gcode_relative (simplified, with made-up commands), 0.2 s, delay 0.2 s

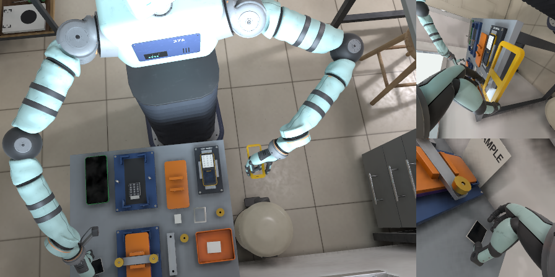R 669 -355 18, 0 0 -100, 99 13 0, 33, tips 13 8 92, 13 71 93, 5 37 62. L 473 215 74, 49 -4 -87, 7 100 0, 28, tips 13 -12 104, 13 -68 105, 5 -38 52. Camera 621 18 1179, -25 5 -97, 18 98 0

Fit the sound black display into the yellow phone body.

T1 G91 G1 X0.3 Y-0.1 Z-1.9 A0.0 B0.0 C0.0 S33.3
T2 G91 G1 X0.0 Y0.0 Z0.0 A0.0 B0.0 C0.0 S13.6
